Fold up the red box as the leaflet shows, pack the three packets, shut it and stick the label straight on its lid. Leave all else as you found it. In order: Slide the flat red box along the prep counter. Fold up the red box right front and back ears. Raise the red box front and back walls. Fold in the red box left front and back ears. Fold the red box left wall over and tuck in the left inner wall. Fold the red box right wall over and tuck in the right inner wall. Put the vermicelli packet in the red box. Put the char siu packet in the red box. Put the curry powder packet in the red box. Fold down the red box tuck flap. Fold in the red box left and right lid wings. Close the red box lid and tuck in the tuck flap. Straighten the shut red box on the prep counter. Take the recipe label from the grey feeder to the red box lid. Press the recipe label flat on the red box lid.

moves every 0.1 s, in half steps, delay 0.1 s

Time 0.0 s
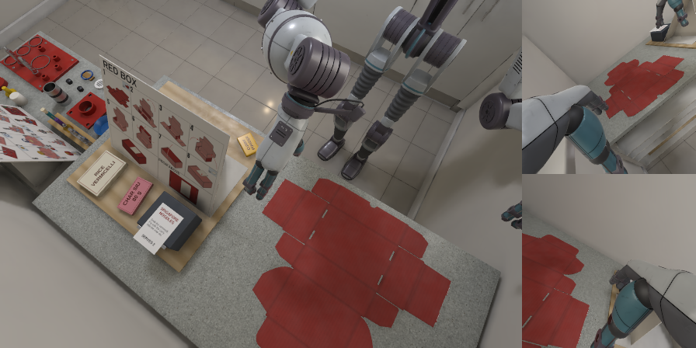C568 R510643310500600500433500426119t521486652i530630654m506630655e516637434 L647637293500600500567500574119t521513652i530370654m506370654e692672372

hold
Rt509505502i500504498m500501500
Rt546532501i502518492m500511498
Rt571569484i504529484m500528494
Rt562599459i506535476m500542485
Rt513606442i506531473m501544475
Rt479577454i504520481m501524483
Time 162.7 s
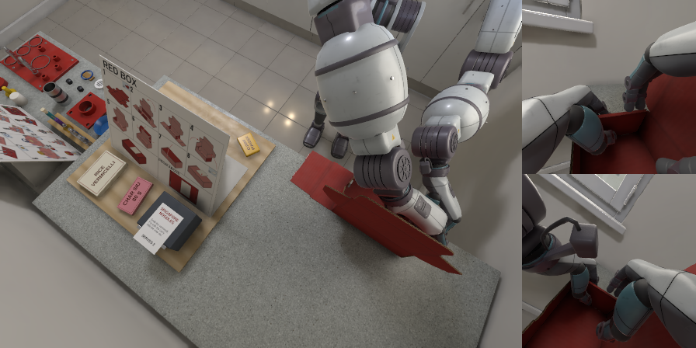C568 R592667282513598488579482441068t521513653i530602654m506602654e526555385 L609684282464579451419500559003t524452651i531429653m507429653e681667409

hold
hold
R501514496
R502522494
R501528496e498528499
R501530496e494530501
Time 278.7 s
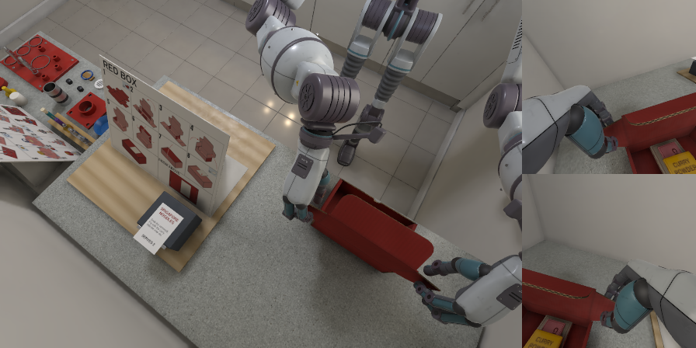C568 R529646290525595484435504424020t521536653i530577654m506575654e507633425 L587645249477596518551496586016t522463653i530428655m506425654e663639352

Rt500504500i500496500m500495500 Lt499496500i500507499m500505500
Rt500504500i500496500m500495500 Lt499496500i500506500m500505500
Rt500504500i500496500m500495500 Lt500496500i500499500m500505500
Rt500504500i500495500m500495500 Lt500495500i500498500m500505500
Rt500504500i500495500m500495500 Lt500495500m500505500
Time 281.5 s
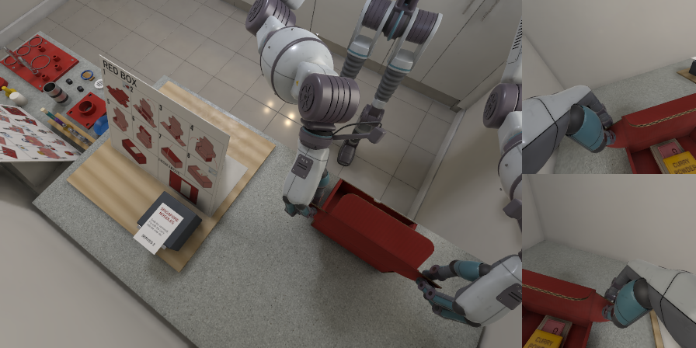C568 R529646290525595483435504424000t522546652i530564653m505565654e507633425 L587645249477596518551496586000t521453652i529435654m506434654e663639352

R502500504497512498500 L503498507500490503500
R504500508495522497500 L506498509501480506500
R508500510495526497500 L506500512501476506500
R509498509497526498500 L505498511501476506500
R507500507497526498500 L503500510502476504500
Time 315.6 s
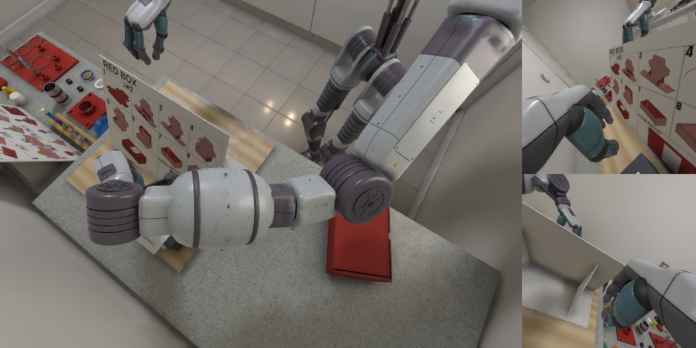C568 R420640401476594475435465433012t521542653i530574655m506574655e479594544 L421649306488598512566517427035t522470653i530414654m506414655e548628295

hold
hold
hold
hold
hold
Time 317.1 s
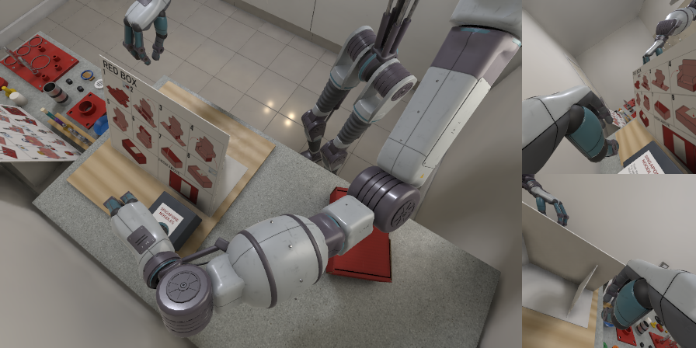C568 R420640401476594475434466433012t521542653i530574655m506574655e479594544 L435639279451578540558563448035t522470653i530414654m506414655e568640293

L522538420523492523500
L515536437516494519500
L507524466509496511500
hold
hold
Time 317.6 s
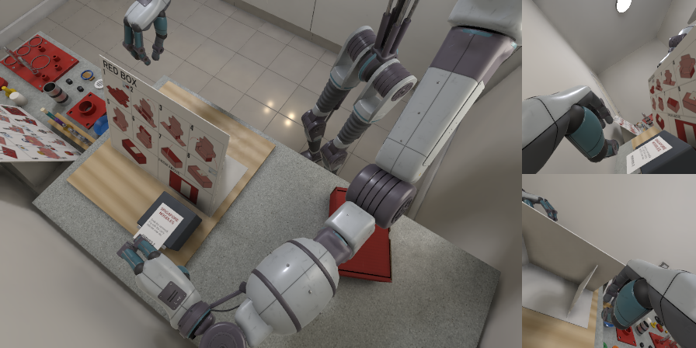C568 R420640400476594475434466433012t521542653i530574655m506574655e479594544 L439646264437561548548579462035t522470653i530414654m506414655e567642295

hold
hold
hold
L500502497
L500504497
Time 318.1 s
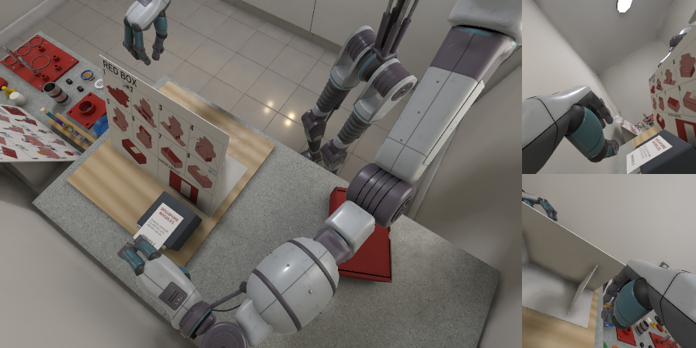C568 R420640401476594475434466433012t521542653i530574655m506574655e479594544 L439646264437561548548579462035t522470653i530414654m506414655e567641295

hold
hold
hold
L498526496505500506500
L494556491509500511500
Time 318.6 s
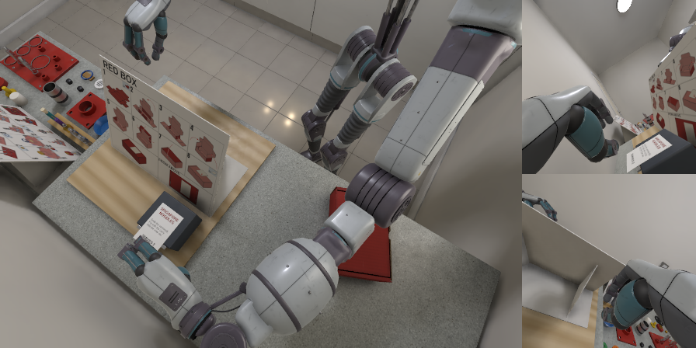C568 R420640401476594475434465433012t521542653i530574655m506574655e479594544 L439647263436560549547580463035t522470653i530414654m506414655e566641296

L490586490515498518500
L484590491516498519500
L476580513512498514500
L467550536505498506500
L472524539
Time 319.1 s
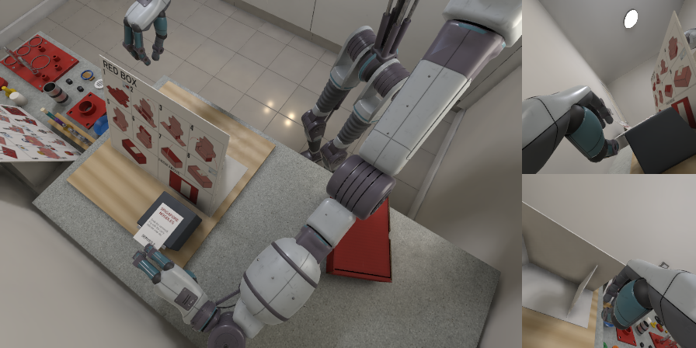C568 R420640400476594475434466433012t521542653i530574655m506574655e478594544 L433667265429545554536589473035t522470653i530414654m506414655e554639301

L484508526
L495502511
L499502504500500500500
L500502500
Lm500502500
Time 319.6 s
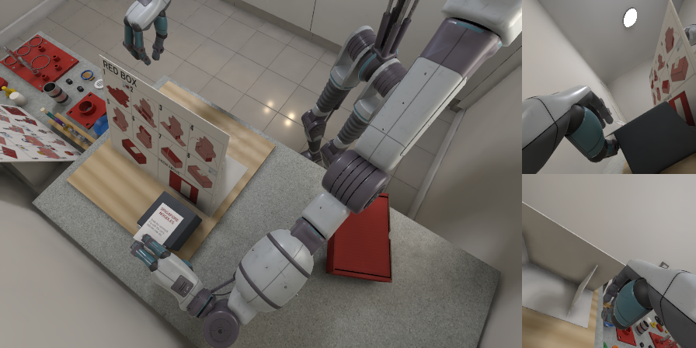C568 R420640400476594475434466433012t521542653i530574655m506574655e479594544 L431668269429545554536589473035t522470653i530414654m506414655e554641303

Lt500496501i500503501m500505500
Lm500505500
Lt500496500i500504500m500505500
Lt500495500i500506500m500505500
Lt500495500i500506500m500505500
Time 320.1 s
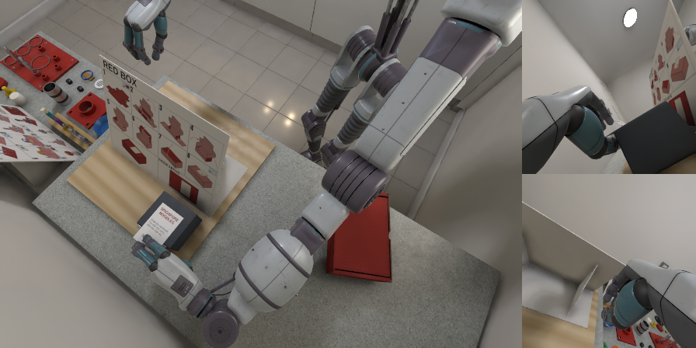C568 R420640401476594475434466433012t521542653i530574655m506574655e479594544 L431668269429545554536589473025t522465653i530419655m506421655e554641303

Lt500495500i500506500m500505500
Lt500495500i500506500m500505500
Lt499495500i500506500m500505500
Lt499495500i500506500m500506500
Lt500495500i500507500m500506500
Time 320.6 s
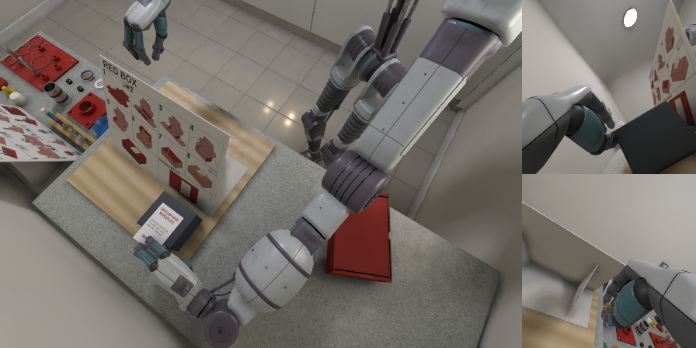C568 R420640401476594475434466433012t521542653i530574655m506574655e479594544 L431668269429545554536589473009t521458654i530428655m506429655e554641303

Lt500500499i500507500m500506500
Lt501497499i500503499m500501499
Lt501492498i500504498m500502499
Lt501489498i500504498m500502499
Lt501494499i500502499m500501500
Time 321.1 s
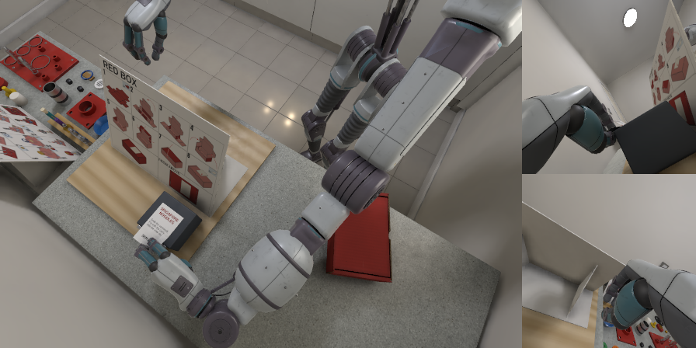C568 R420640401476594475434466433012t521542653i530574655m506574655e479594544 L431668269429545554536589473000t521453653i530434654m506434654e554640303

Lt501494499i500503499
R500496500 L500498500t501493498i500505498m500502499
R500474500 L500486500t501492498i500506498
R500452500 L500468497t502491497m500503498
R502430501 L502448490t502490497i499506498e520506492
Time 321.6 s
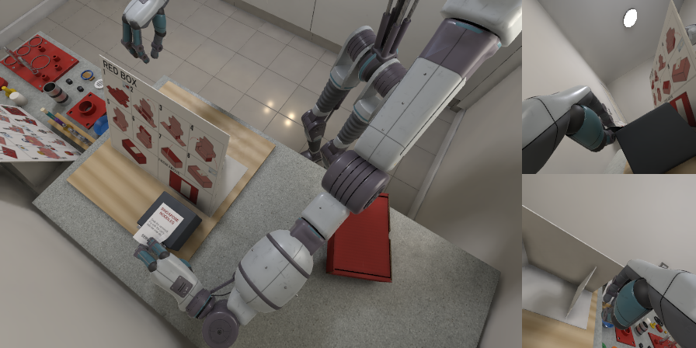C568 R420635401476594475434466433012t521542653i530574655m506574655e478593544 L431665269429545554536589473000t521452653i530435654m506434654e554641303

R502418501 L510438482t501492497e525504488
R502410501 L515430479500498500500t501493498i499505498
R500408500 L515426479498498499500t500495498i500504498m501502499
R502410501 L513424485500496497500
R499412502 L508418489500496497500
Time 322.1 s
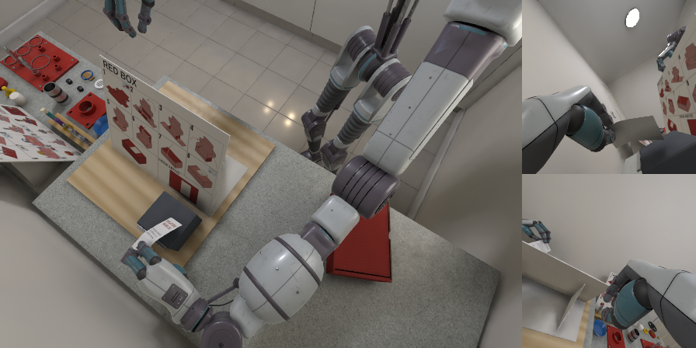C568 R420612401476594475434466433012t521542653i530574655m506574655e475585544 L434646264429547552538588473000t521452652i530435654m506434654e561642300

R499424502 L501406496498492496500
R500438500e491474496 L493394503499490494500e524500487
R502466501 L491394513499488492500
L490394518499488492500t500492498i500505499
L495398531497486490500t501491497i500505498m500503499
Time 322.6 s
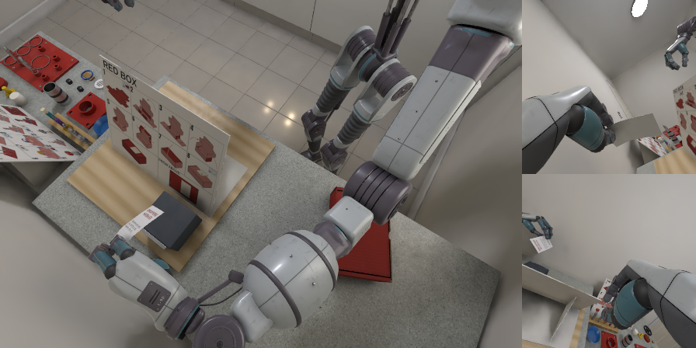C568 R420599401476594475434466433012t521542653i530574655m506574655e473580543 L433620265428553545547585475000t521452652i530435654m506434654e566642296

L501402544495482489500i499506498
L512410562496480488500t501491497
L522422577496480488500
L532440586495480487500
L536452594496480485500
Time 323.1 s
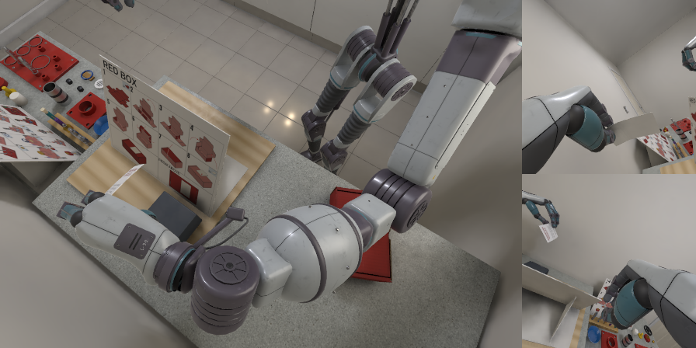C568 R420600401476594475434466433012t521542653i530574655m506574655e473580543 L436599281429564529561577480000t521451652i529435654m506434654e579643291

L539462598498480486500
L540466599498480486500
L540470599496482485500e509512509
L539472598496482485500e487512515
L533476585496484488500e478510517
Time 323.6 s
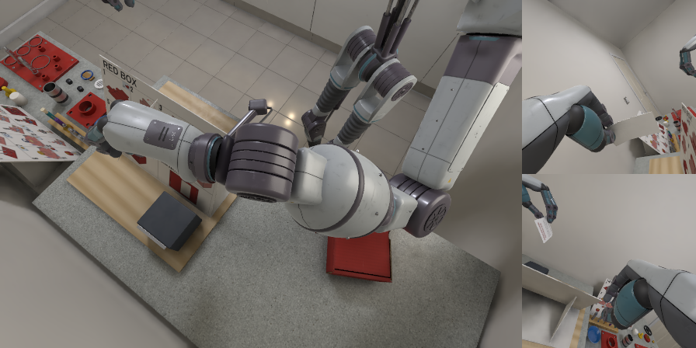C568 R420600401476594475434466433012t521542653i530574655m506574655e473580543 L447591306434574514574567490000t521451652i529435654m506434654e584645291

L526480564497486490500
L515488538497492493500
hold
hold
Lt500494499i500503499m500502499
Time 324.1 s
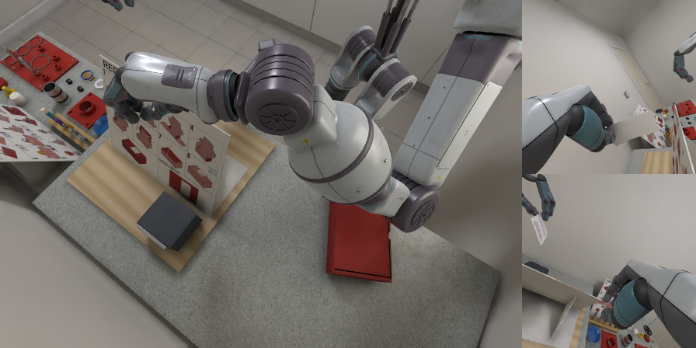C568 R420600401476594475434466433012t521542653i530574655m506574655e473580543 L451588315437578508577563494000t521451652i529435654m506434654e581645293

hold
hold
L499498502
R498502499 L498498503
hold
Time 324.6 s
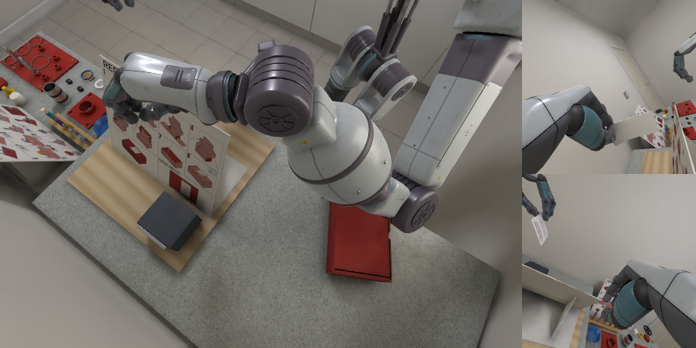C568 R420600401476594475434466433012t521542653i530574655m506574655e473580543 L450588315437578508577563494000t521451653i529435654m506434654e581645293

hold
hold
hold
B500500502
B498498508
B496495518
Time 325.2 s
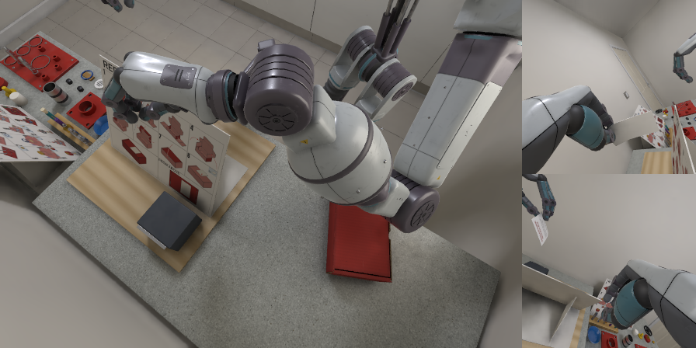C568 R420600400476594475435466432012t521542653i530574655m506574655e472580543 L451588314437578508577563494000t521451653i529435654m506434654e582645293

B495492529
B493490539
B491488548
L500500500 B490486556
B489483563
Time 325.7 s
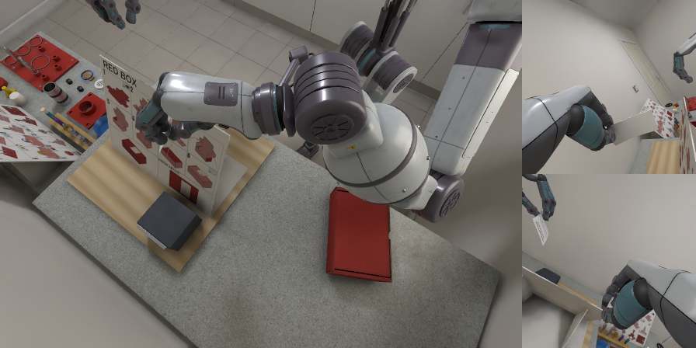C568 R426600382480594472446466423012t521542653i530574655m506574655e456580531 L469588302437578498577563506000t521451653i529435654m506434654e601645301

B487482570
B486480575
B486479579
B486478582
Lt499495498 B486478583
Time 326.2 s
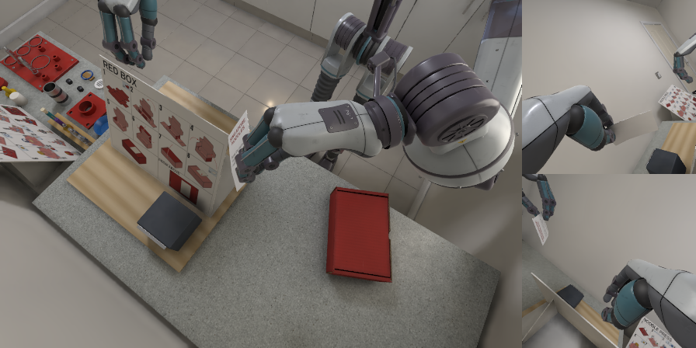C568 R443600352489594468469466411012t521542653i530574655m506574655e431580504 L507588287440578481573563527000t521451653i529435654m506434654e634645322

B486478583
B486479582
B486479580
B487480575
B488482570
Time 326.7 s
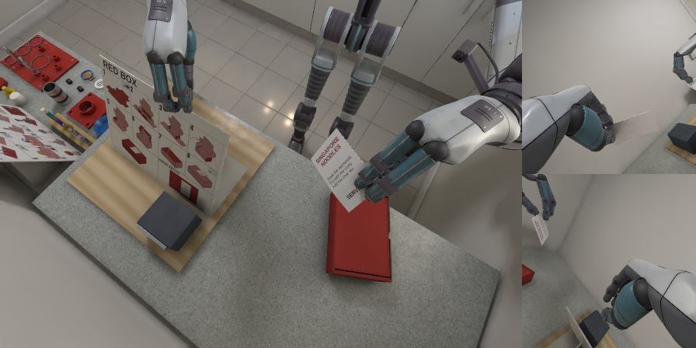C568 R470600327499594466496466406012t521542653i530574655m506574655e414580468 L549588283448577464562563547000t521451653i529435654m506434654e661645353

B489484564
B490485557
B491487548
B492490539
Lt500492497i500505498m500503499 B494493529
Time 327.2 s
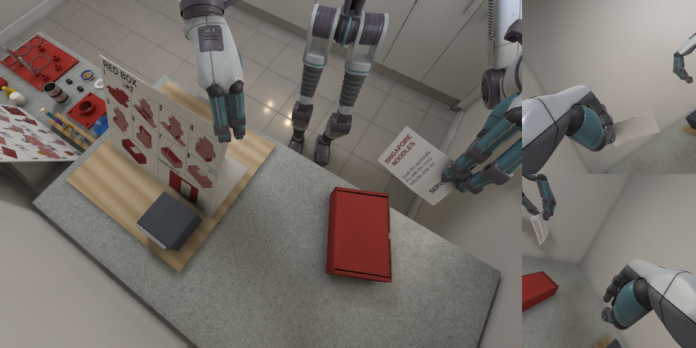C568 R491600314505594466514466407012t521542653i530574655m506574655e409580442 L578588287456578455551563558000t521451653i529435654m506434654e674645378

Lt499494498i500504498m500502499 B497495519
B499498509
hold
hold
hold
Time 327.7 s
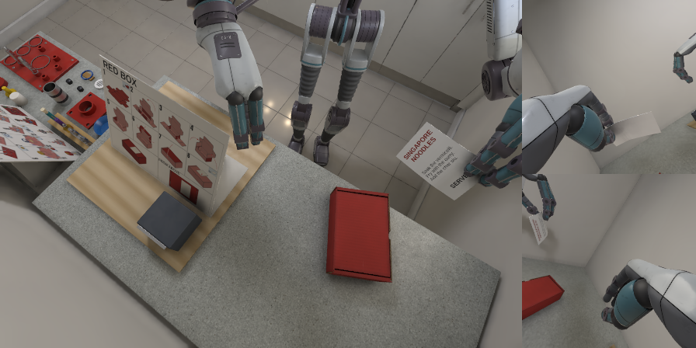C568 R495600312507594466518466408012t521542653i530574655m506574655e409580438 L583588288458578453549563560000t521451653i530435654m506434654e675645383

hold
R499500502
hold
hold
hold
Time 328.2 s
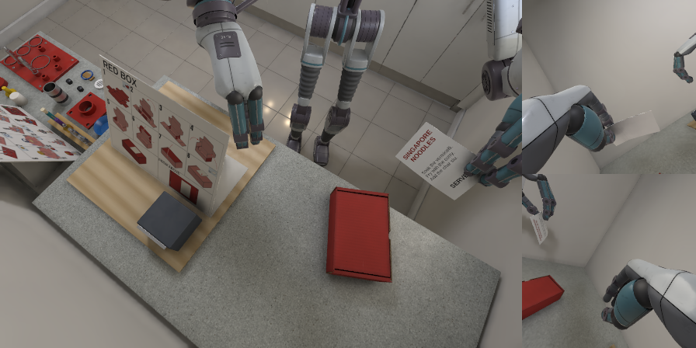C568 R495600312507594466518466408012t521542653i530574655m506574655e409580438 L583588288458578453549563560000t521451653i530435654m506434654e675645383

hold
R516514492501498498500 L494514501491498496500
R531534483505496496500 L487536501481498492500
R548558473509494494500 L478562499474496489500
R559566465507492493500 L475574497468496487500
R565574463509492491500 L474580499464496485500
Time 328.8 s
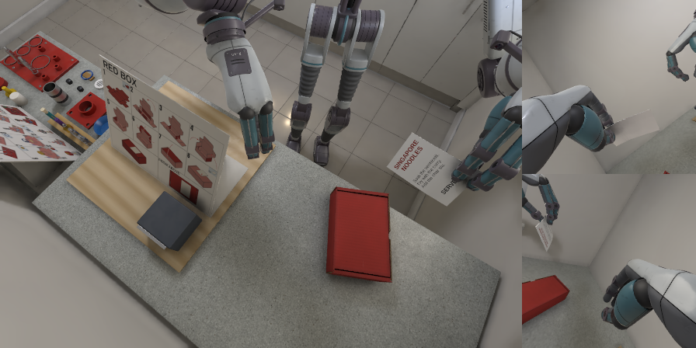C568 R502608309511595471520469407012t521542653i530574655m506574655e413587429 L580596288464573442552568552000t521451653i530435654m506434654e675652392

R564574464510492492500 L474580499464494485500t500493498m500503499
R563572466510492492500 L474580499464494485500t500491497i500505498m500504498
R563574466509492491500e537540450 L474582499466496486500t500493498i500505499
R561576465509492491500 L474582499466496486500t500494498i500504499m500503499
R561574465507492493500 L475582497464494485500t500493498
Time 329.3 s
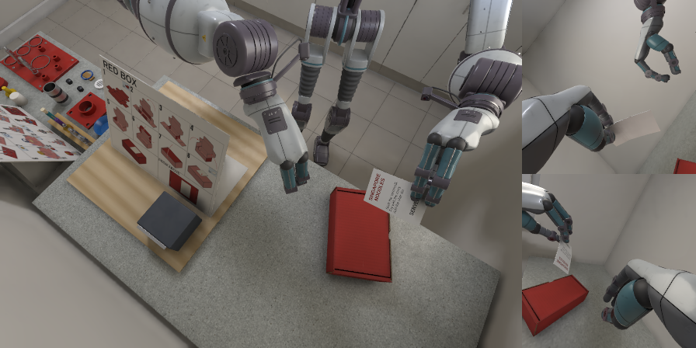C568 R520628300520596480525476406012t521542653i530574655m506574655e423599415 L574617286476555420561573532000t521451653i530435654m505434654e670663411

R561576465507492493500 L473584496464494485500t500494498
R561574465507492493500 L473582496467496484500t500492497i500504498
R552562471507494493500 L478570497470496486500t500494498i500503499
R541548477506496495500 L484554498478496489500
R521526488 L492530501487498494500
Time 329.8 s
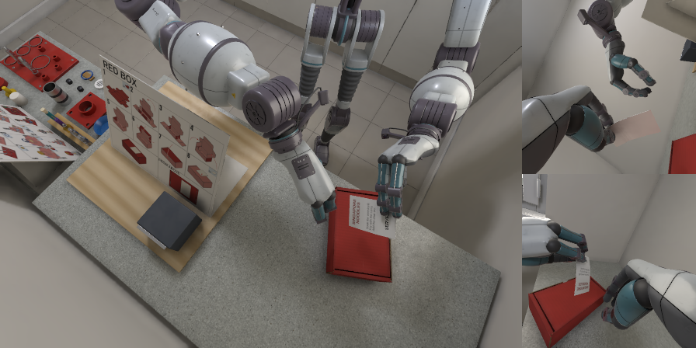C568 R535646292527596490530482406012t521542653i530574655m506574655e434609404 L568636285485532406570571513000t521451652i530435654m505434654e660671425

R508508496
L500500500
R499500502500500500500
R500502500
hold
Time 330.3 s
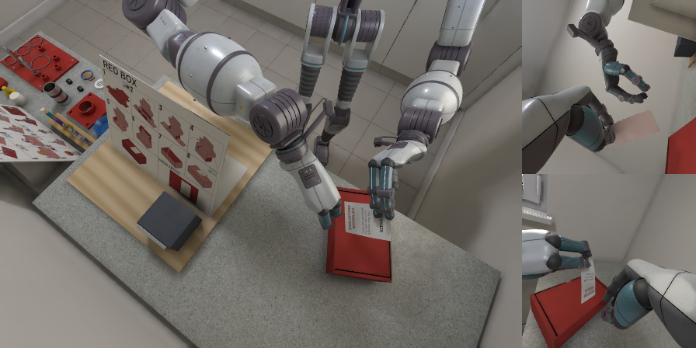C568 R537648291527596490530482406012t521542653i530574655m506574655e435610404 L567638285486529405571570511000t521451653i530435654m505434654e660671426

R500500500
L502498501
R502498501
hold
hold
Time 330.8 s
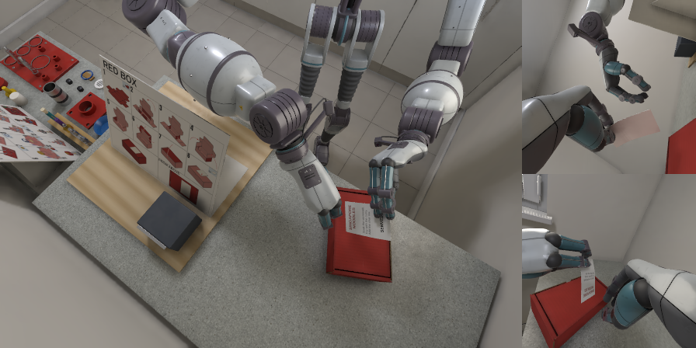C568 R537648291527596490530482406012t521542653i530574655m506574655e435610404 L567638285486529405571570511000t521451653i530435654m505434654e660671426

hold
L497510500
L494522501
R507504497 L494532501
R515508496e507500490 L498536503
R525512496 L509538504
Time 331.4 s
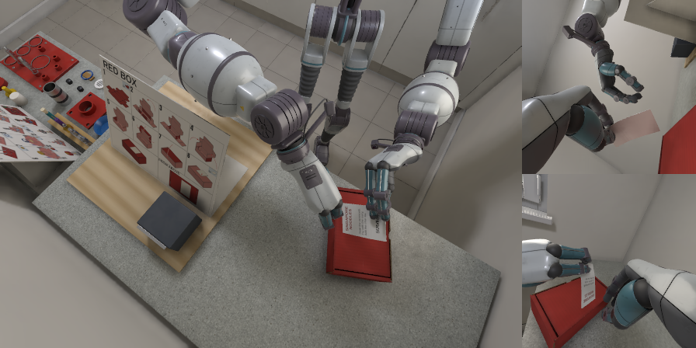C568 R539649290527596490530482406012t521542653i530574655m506574655e436610403 L566644285486529405571570511000t521451653i530435654m505434654e658672428

R529514494 L523534506
R533518494 L531530505
R533516494 L530532506
R533516494 L528534505
R531516495 L525534506
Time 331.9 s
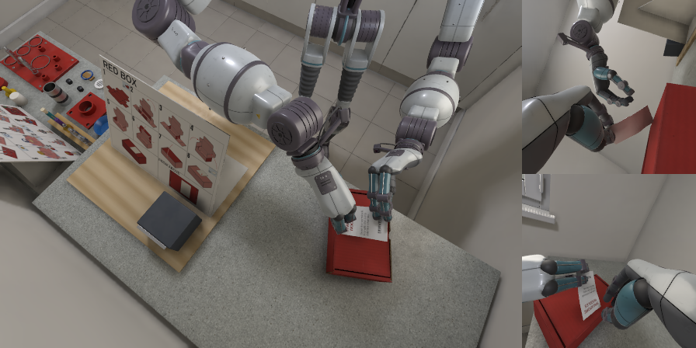C568 R547653289527596490530482406012t521542653i530574655m506574655e441613399 L573653287486529405571570511000t521451653i530435654m505434654e663672433

R531518495 L521536505
R529518494 L519536504
R525516496 L513534502
R521512498 L509526501
R511506498 L503514502
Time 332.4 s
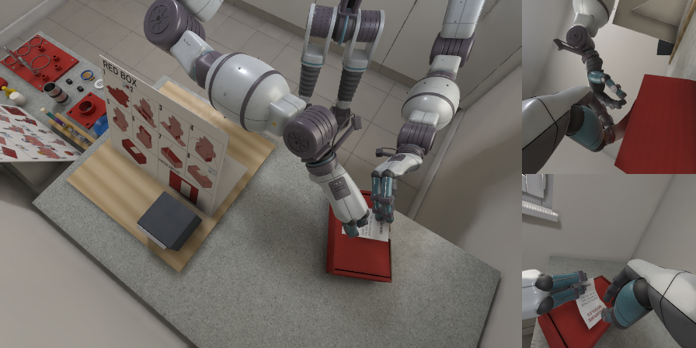C568 R554657287527596490530482406012t521542653i530574655m506574655e447617396 L577661288486529405571570511000t521451653i530435654m505434654e665671437

hold
hold
hold
L496504502500496500500
L493506503500492500500
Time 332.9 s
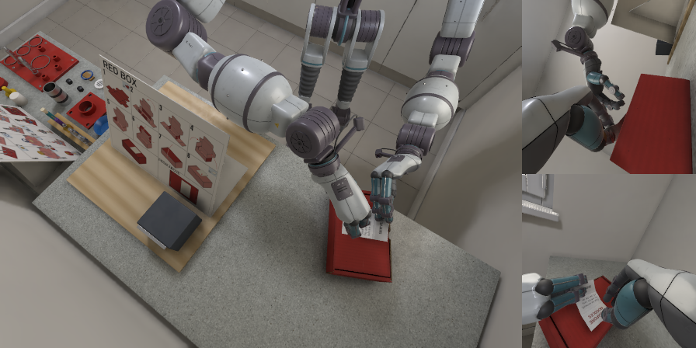C568 R554657287527596490530482406012t521542653i530574655m506574655e447618396 L577662288487529405571570511000t521451653i530435654m505434654e664672438

L491506506500490500500
R499500502 L492502504500490500500
L495504504
hold
hold
